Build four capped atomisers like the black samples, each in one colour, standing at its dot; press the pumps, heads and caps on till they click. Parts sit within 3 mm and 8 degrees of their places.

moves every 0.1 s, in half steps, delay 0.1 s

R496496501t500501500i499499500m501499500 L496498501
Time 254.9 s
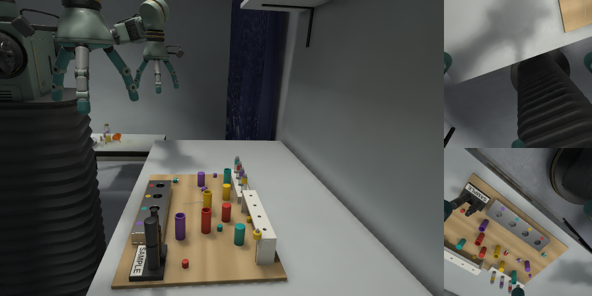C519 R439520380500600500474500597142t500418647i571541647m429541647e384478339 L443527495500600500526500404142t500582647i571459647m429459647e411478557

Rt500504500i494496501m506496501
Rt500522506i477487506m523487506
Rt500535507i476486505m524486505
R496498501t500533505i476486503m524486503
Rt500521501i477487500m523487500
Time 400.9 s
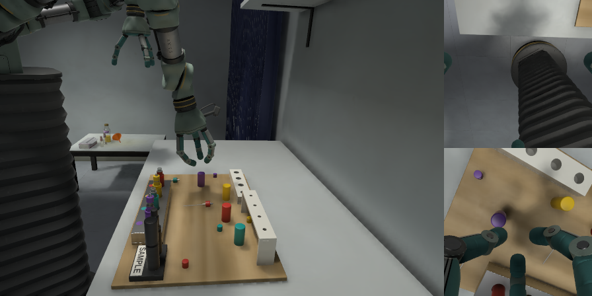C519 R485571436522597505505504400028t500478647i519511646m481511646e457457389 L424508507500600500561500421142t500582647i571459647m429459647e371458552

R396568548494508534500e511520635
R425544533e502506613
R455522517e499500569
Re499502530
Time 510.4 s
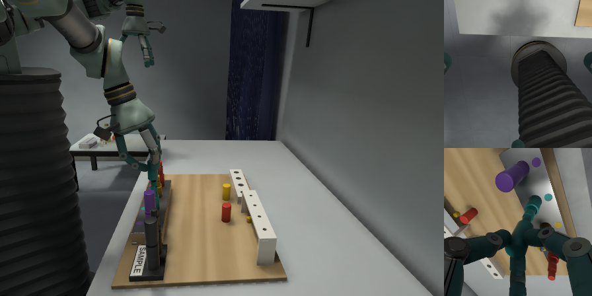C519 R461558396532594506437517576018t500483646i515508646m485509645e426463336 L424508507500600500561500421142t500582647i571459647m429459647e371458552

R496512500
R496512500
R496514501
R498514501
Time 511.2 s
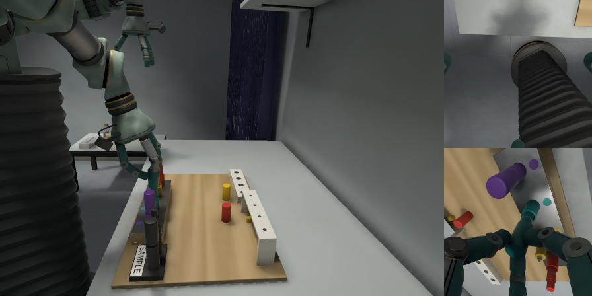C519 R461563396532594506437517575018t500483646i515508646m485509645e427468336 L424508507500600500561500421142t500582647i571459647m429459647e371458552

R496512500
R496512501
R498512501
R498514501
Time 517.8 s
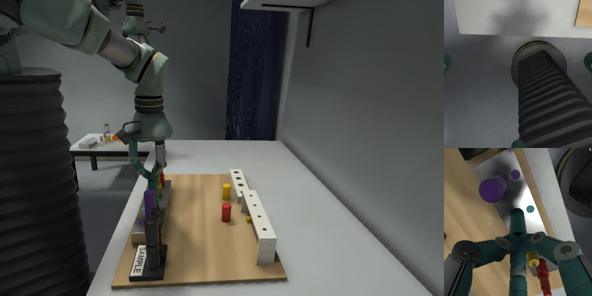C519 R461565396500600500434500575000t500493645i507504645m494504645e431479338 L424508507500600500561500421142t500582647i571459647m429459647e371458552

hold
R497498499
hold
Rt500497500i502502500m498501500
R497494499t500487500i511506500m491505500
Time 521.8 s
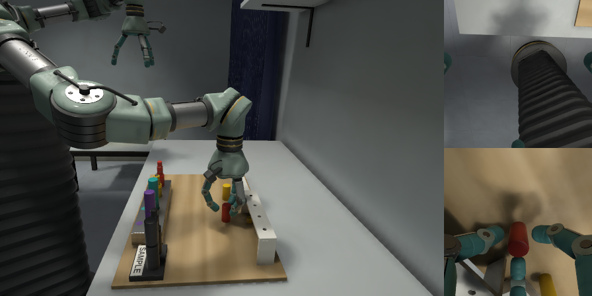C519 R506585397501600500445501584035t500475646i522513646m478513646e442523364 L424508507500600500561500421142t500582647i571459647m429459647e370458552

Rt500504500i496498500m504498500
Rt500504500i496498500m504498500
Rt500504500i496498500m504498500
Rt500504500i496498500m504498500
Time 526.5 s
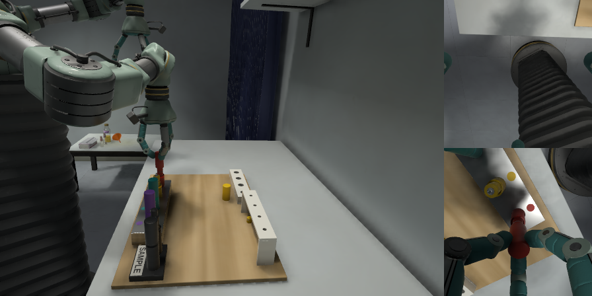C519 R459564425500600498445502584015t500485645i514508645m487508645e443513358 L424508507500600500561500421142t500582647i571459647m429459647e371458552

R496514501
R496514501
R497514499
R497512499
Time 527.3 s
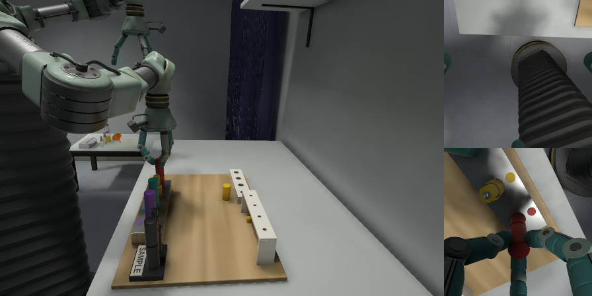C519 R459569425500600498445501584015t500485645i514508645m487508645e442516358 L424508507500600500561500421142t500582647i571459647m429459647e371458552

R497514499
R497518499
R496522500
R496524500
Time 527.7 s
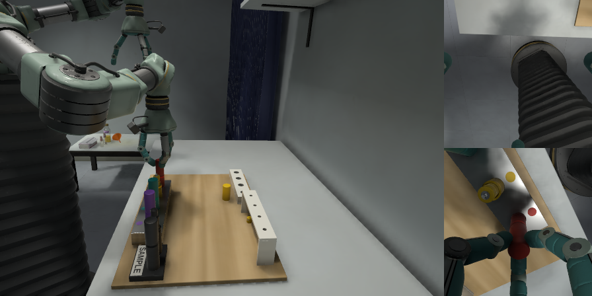C519 R459570426500600498445502584015t500485645i514508645m487508645e442516358 L424508507500600500561500421142t500582647i571459647m429459647e371458552

R496528500e492528507
hold
hold
R498498501500500500500
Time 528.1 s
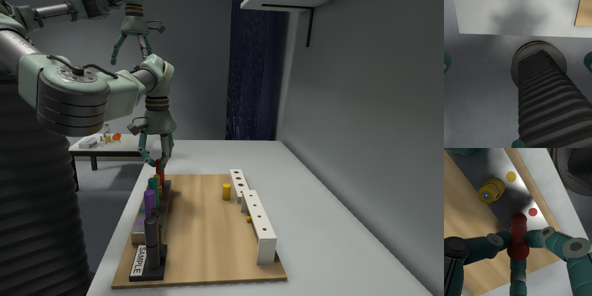C519 R459570425501600499445502584015t500485645i514508644m487508644e442518358 L424508507500600500561500421142t500582647i571459647m429459647e371458552

hold
hold
hold
R496502500498500501500
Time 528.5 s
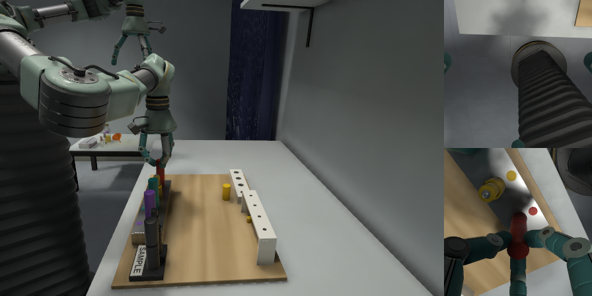C519 R459570426501600499445501584015t500485645i514508645m487508644e442517358 L424508507500600500561500421142t500582647i571459647m429459647e371458552

hold
R494502500t500520489i474485483m525485483
R494500500t500504498i495497498m505497498
Rt500499500i501500500m499500500
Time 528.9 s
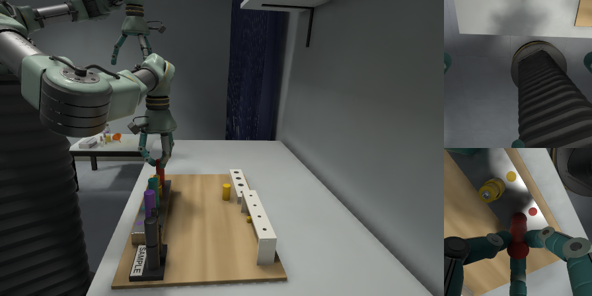C519 R459570426501600498445502584015t500485645i514508645m487508645e442517359 L424508507500600500561500421142t500582647i571459647m429459647e371458552

R496500500t500498500i501501500m498501500
Rt500498500i501501500
hold
R496496500i500500499
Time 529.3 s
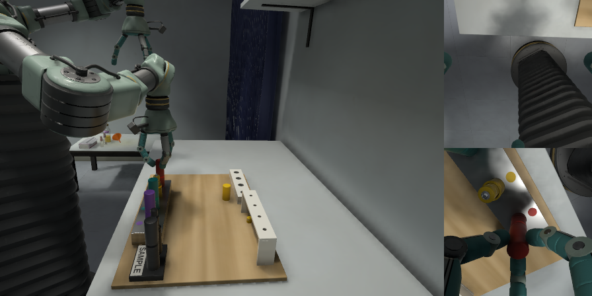C519 R459570426500600498445502584021t500481645i516509646m484509645e442517359 L424508507500600500561500421142t500582647i571459647m429459647e371458552

R496492501i500500499
R496484501
R498472501
R502454495499496498500
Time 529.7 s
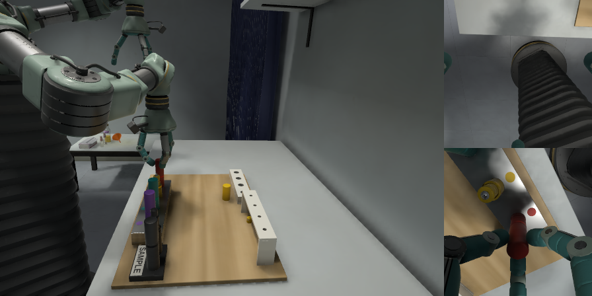C519 R459569426500600498445502584022t500481645i517509645m484509645e442517359 L424508507500600500561500421142t500582647i571459647m429459647e371458552

R516430485500484496500
R532424471503470490500
R552448457505452485500
R566482443505440479500
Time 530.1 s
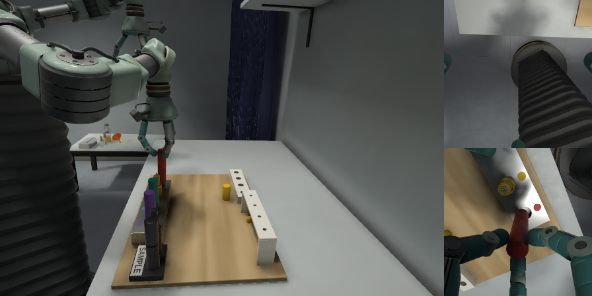C519 R462560423503600499438503579022t500481645i517509645m484509645e443511357 L424508507500600500561500421142t500582647i571459647m429459647e371458552

R576516435503432475500
R581534431500428472500
R582542430497426469500e452500448
R584546429494424468500
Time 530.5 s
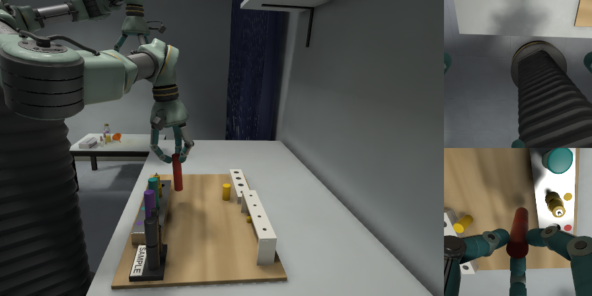C519 R474562414514599504416510553022t500481645i517509645m484509645e438508348 L424508507500600500561500421142t500582647i571459647m429459647e371458552

R584546429492424467500
R584548427490426468500
R582548428489428466500e460514468
R582548428486428465500
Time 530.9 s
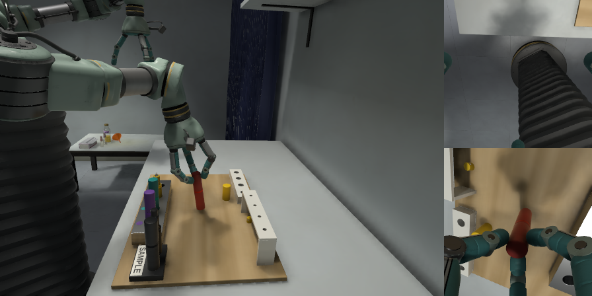C519 R487570403528596509405526517022t500481645i517509645m484509645e431507341 L424508507500600500561500421142t500582647i571459647m429459647e371458552

R579548431484430463500
R572544436483438466500
R557536448485450472500t500501499
R538526464488466481500m502501499
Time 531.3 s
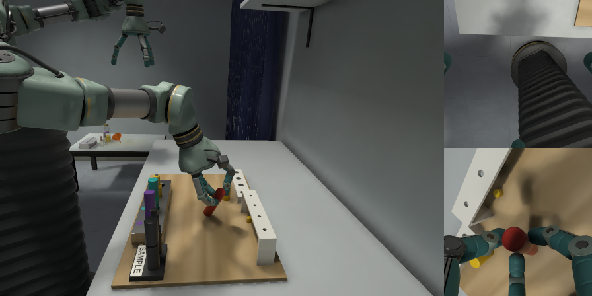C519 R500577393540590514411543481025t500479646i519510646m482508645e426510338 L424508507500600500561500421142t500582647i571459647m429459647e370458552

R520514480493480488500t500502499i496498499
Rt500500501i499500500m499502500
Rt500498501i502501501m497502501
Rt500497501i503502501
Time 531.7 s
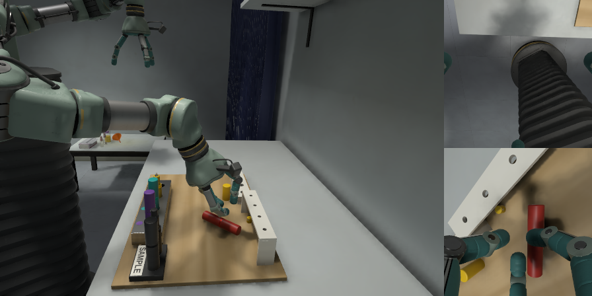C519 R504580390545588516417547470022t500481645i516509645m484510645e424513337 L424508507500600500561500421142t500582647i571459647m429459647e370458552

Rt500497501m497501501
Ri502501501m498501501
hold
hold
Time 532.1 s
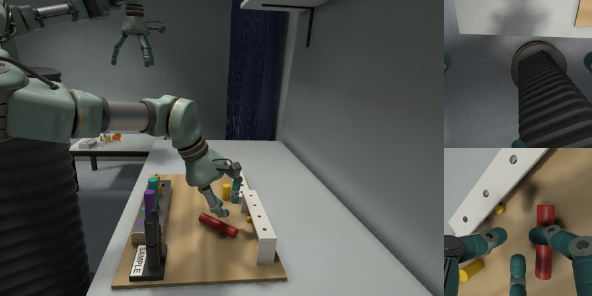C519 R504580390545588516417548469028t500478646i519511646m481511646e423513337 L424508507500600500561500421142t500582647i571459647m429459647e370458552

hold
hold
Rt500499500
hold
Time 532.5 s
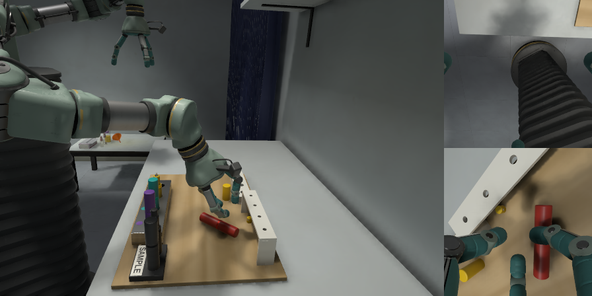C519 R504580390545588516417547470029t500478646i520511647m481511646e423513337 L424508507500600500561500421142t500582647i571459647m429459647e370458552

hold
hold
Rt500489500
Rt500477502
Rt500471502
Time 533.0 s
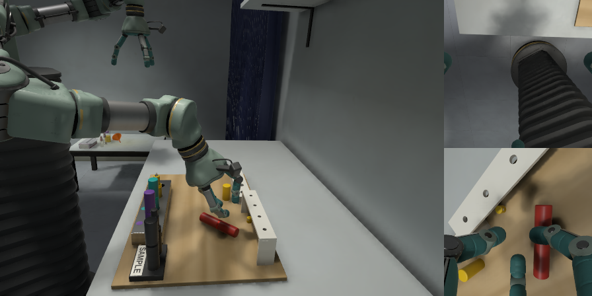C519 R504580390545588516417547470031t500475646i520511647m481511646e423513337 L424508507500600500561500421142t500582647i571459647m429459647e370458552

Rt500471500
Rt500471497
Rt500471494
Rt500472491
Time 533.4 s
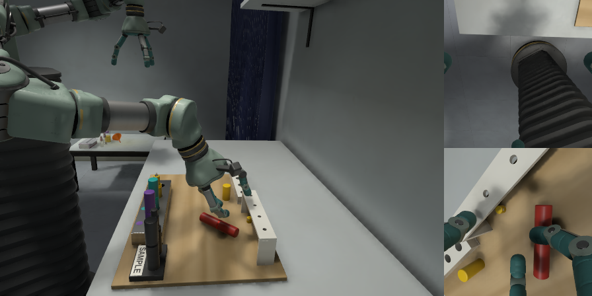C519 R504580390545588516417547470055t500438647i520511647m481511646e423513337 L424508507500600500561500421142t500582647i571459647m429459647e370458552

Rt500479492
Rt500485494
Rt500490496
Rt500492497
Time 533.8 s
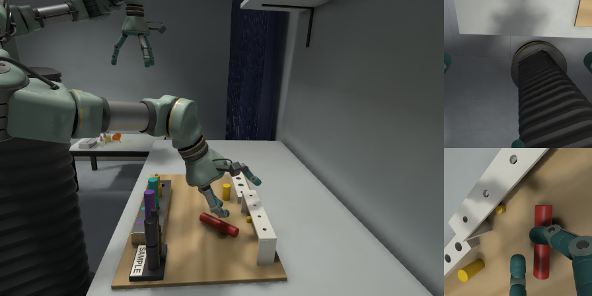C519 R504580390545588516417547470075t500408638i520511647m481511646e423513337 L424508507500600500561500421142t500582647i571459647m429459647e370458552

Rt500493497
Rt500493496
Rt500493496
Rt500493496
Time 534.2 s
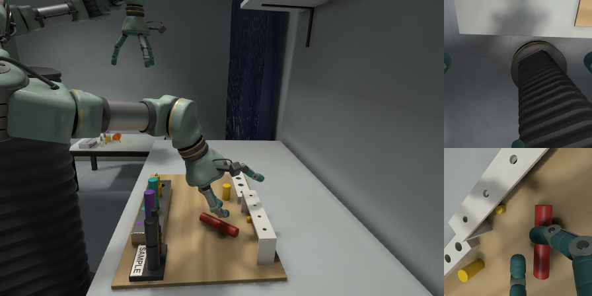C519 R504580390545588516417547470082t500398634i520511647m481511646e423513337 L424508507500600500561500421142t500582647i571459647m429459647e370458552

R498498501t500494496
R501504502t500494495
R505512502t500494495
R510520505
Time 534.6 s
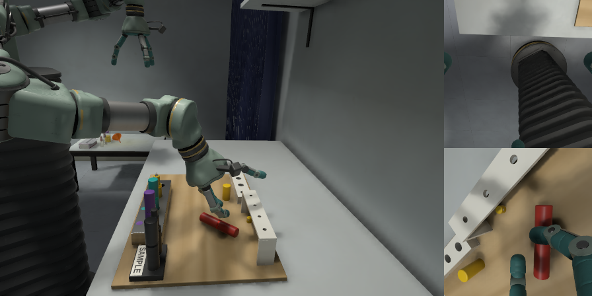C519 R505580390545588516417547470087t500391629i520511647m481511646e424514337 L424508507500600500561500421142t500582647i571459647m429459647e370458552

R517530506t500494495
R523538510501500502500t500495495
R531538514t500497497e516560547
R539534517t500499499
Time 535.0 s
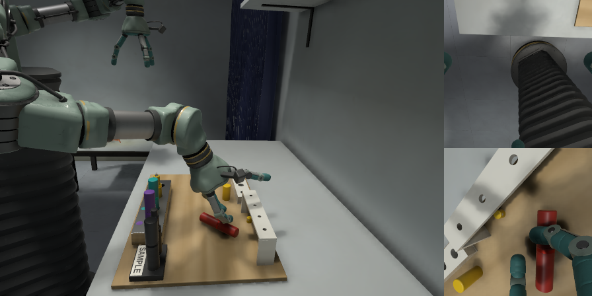C519 R507584390545588516417547470092t500384623i520511647m481511646e425518341 L424508507500600500561500421142t500582647i571459647m429459647e370458552

R544524520i501502501
R548518518i504505502
R545512517t500501501i508509504
R540512515i511513505
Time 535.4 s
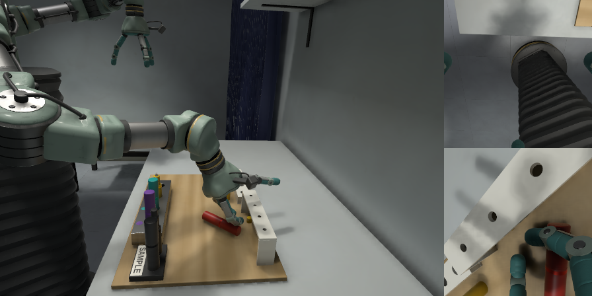C519 R514588393544588516417547470089t500383622i516508645m481511646e428525348 L424508507500600500561500421142t500582647i571459647m429459647e371458552

R530506510i514515504
R517504506t500500499i512513503
Rt500499499i508507501
Ri505499501
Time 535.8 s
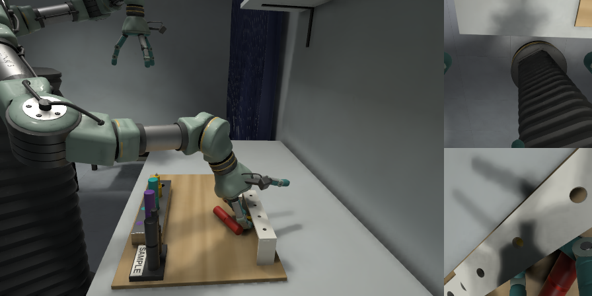C519 R520589396544589516417547470096t500384623i523518648m481511646e432528354 L424508507500600500561500421142t500582647i571459647m429459647e371458552

R499504498t500497497i503495500
hold
Rt500501500
Rt500500501i503498500
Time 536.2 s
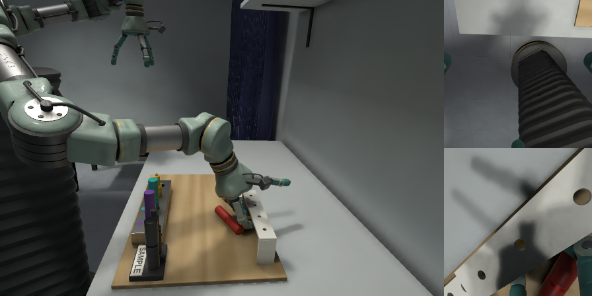C519 R520590396544589516417546470096t500383622i524515647m481511646e432529354 L424508507500600500561500421142t500582647i571459647m429459647e371458552

Rt500499499
R496494500i503498500
R496492500t500500499
R497490499i502498500
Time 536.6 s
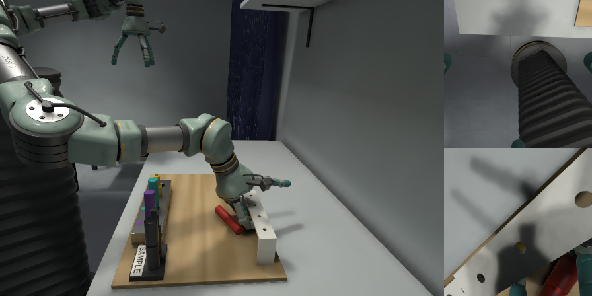C519 R520590396544589516417547470096t500383622i525513647m481511646e432529354 L424508507500600500561500421142t500582647i571459647m429459647e371458552

Rt500499498
Rt500495495
Rt500495495
Rt500495495
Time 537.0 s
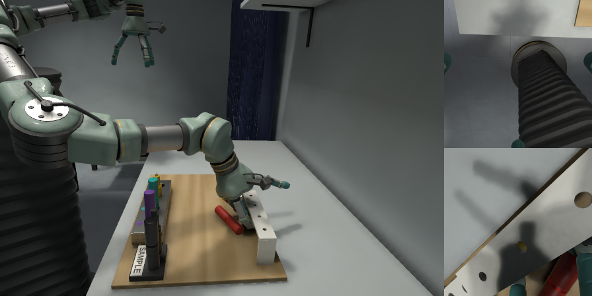C519 R521589396544588516417547470093t500388627i527511647m481511646e432528354 L424508507500600500561500421142t500582647i571459647m429459647e370458552

hold
Rt500515513i493500501m508496501
Rt500502503i489498501
Rt500495495i488497500m507496500
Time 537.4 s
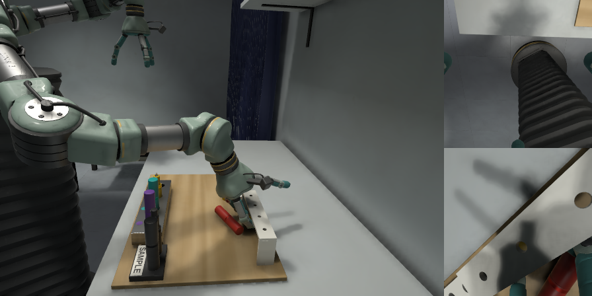C519 R521589396544588516417547470087t500392631i524511648m483510647e432528354 L424508507500600500561500421142t500582647i571459647m429459647e370458552

Ri490496499
Rt500495495i493497499
R496496501t500499498
Ri497499499
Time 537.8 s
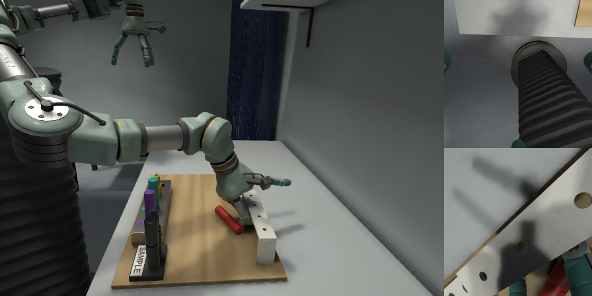C519 R521589396544588516417547470081t500383623i514507647m488507647e432528354 L424508507500600500561500421142t500582647i571459647m429459647e370458552

Ri496499498
Rt500496497i495499498m502499499
Ri494499497
Rm504500498
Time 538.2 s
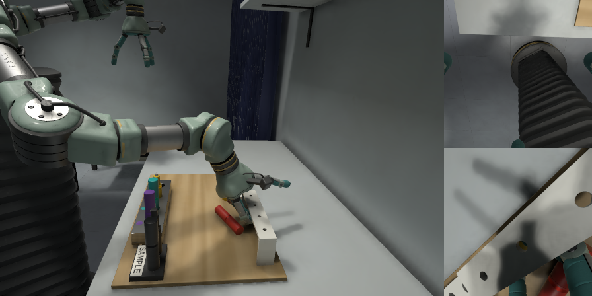C519 R521589396544588516417547470079t500385625i512506646m487507647e432528354 L424508507500600500561500421142t500582647i571459647m429459647e370458552

Rt500500499i495500498
hold
hold
R494494500
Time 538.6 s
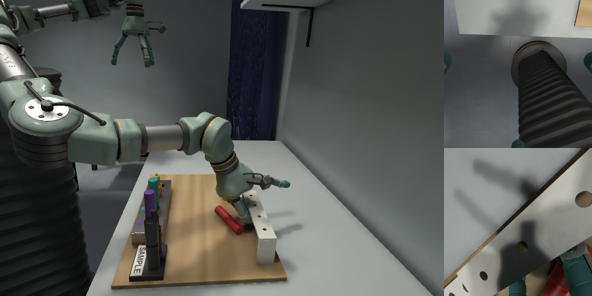C519 R521589396544588516417547470076t500389628i510506646m487507647e432528354 L424508507500600500561500421142t500582647i571459647m429459647e370458552

R488492502
R474492506
R459494511
R444496515
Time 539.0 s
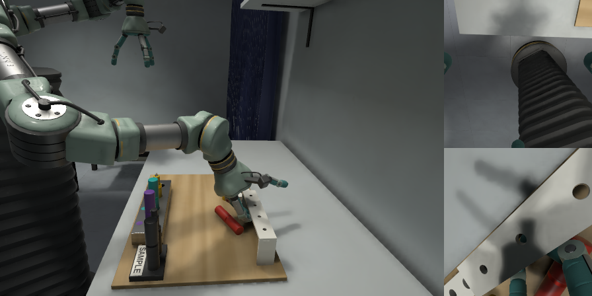C519 R519589396544588516417547470074t500389628i509506645m489507646e431528353 L424508507500600500561500421142t500582647i571459647m429459647e370458552

R434496519
R429496521t500494495i507501503m498499501e475498473
R427496522500498500500i511502504m497499502e473500474
R425496522t500495496i514502505
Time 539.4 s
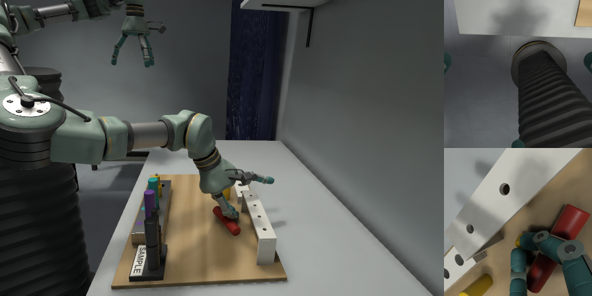C519 R510588399544588516417547470078t500385624i511505646m489507646e428526348 L424508507500600500561500421142t500582647i571459647m429459647e370458552

R427498522t500500499i509504503m500500501
R431500520t500501500i501506501m501500499
R450502515t500503502i491508499
Rt500503501m501500499
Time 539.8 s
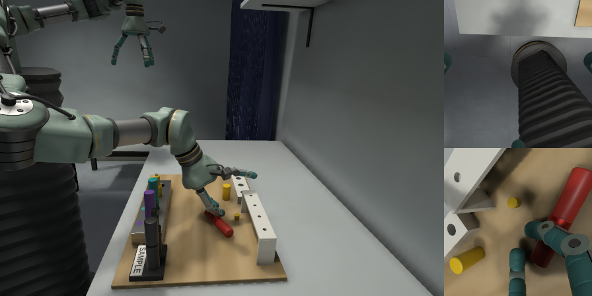C519 R500588402544588516417547469083t500386625i520505649m488506647e424525344 L424508507500600500561500421142t500582647i571459647m429459647e371458552

Rt500502501
hold
hold
R497496499500500500500
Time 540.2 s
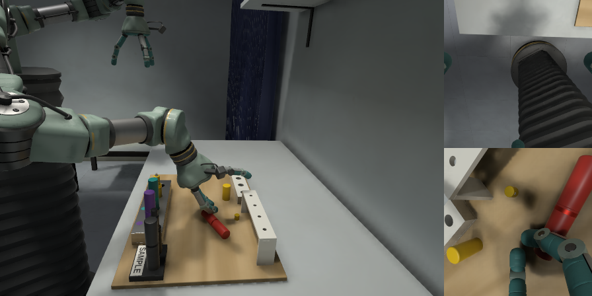C519 R497588403544588516417547469076t500388626i512506647m488506647e423525343 L424508507500600500561500421142t500582647i571459647m429459647e371458552

hold
hold
Ri499505500
Ri497505499
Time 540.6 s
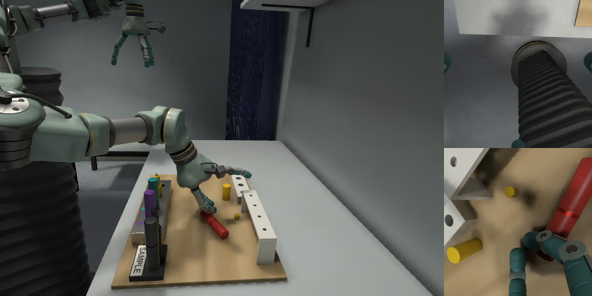C519 R497588403544588516418547468077t500388626i511509647m488506647e423524343 L424508507500600500561500421142t500582647i571459647m429459647e371458552

R494500502i496505499
R488504502i496505499
R482508505503502501500i496505499
R478510504i497506499
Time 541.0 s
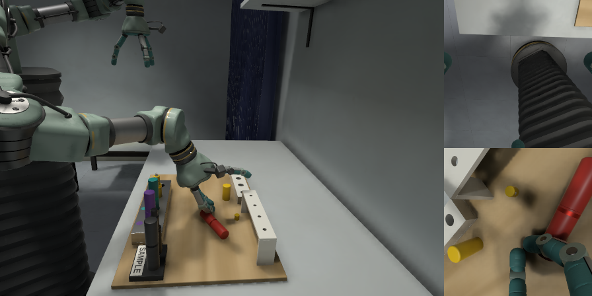C519 R497587403545588516418547468076t500388626i507511645m488506647e423524343 L424508507500600500561500421142t500582647i571459647m429459647e371458552

R478510504
hold
hold
hold
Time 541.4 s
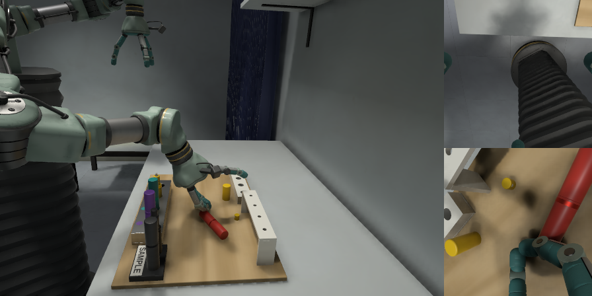C519 R495588404545588516417547469073t500388626i503508643m488506647e422525342 L424508507500600500561500421142t500582647i571459647m429459647e371458552

hold
R496508500
hold
Rt500506505i508507500m492505500
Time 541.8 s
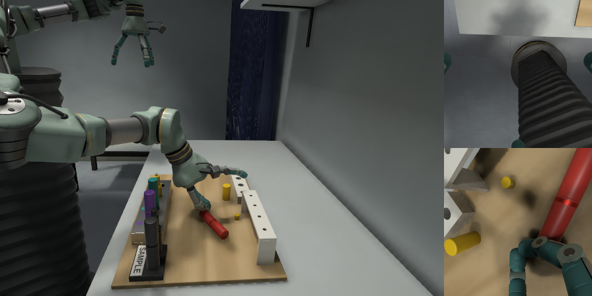C519 R495588404544588516417547469073t500388626i502508642m488506647e422525342 L424508507500600500561500421142t500582647i571459647m429459647e371458552

Rt500518515i507507499
Rt500527518i507507499
Rt500524514i508507499
Rt500529512i510508502
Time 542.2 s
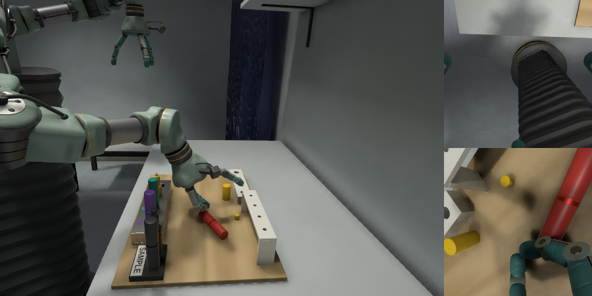C519 R494588404544588516417547470065t500410642i504509638m481511647e422525342 L424508507500600500561500421142t500582647i571459647m429459647e371458552

Rt500531508i514510506
Rt500534506i517511508
Rt500534501i517511507
Rt500529498i516513507
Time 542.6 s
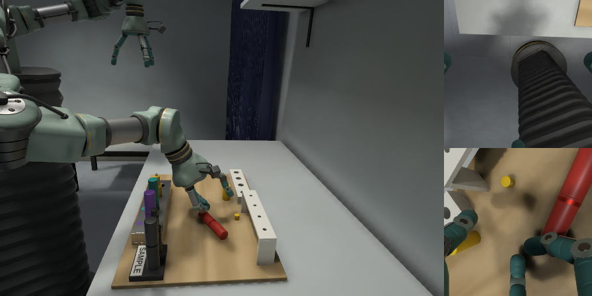C519 R495588404544588516417547470044t500448653i511510638m480511647e422525342 L424508507500600500561500421142t500582647i571459647m429459647e371458552

Rt500522495i514516506
Rt500514495i512518505
Ri510518505
Ri508517504
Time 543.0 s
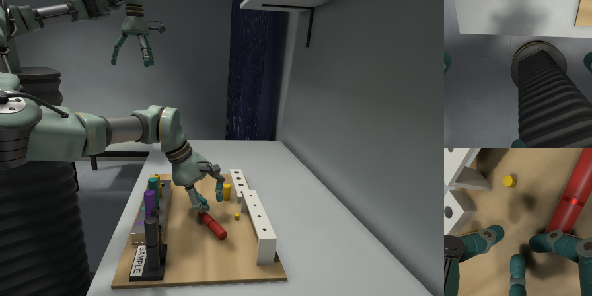C519 R495587404544588516417547470029t500476648i514514639m480511647e422525342 L424508507500600500561500421142t500582647i571459647m429459647e371458552

Ri506515504
R494514496i505513504
Ri504511504
Ri503508504
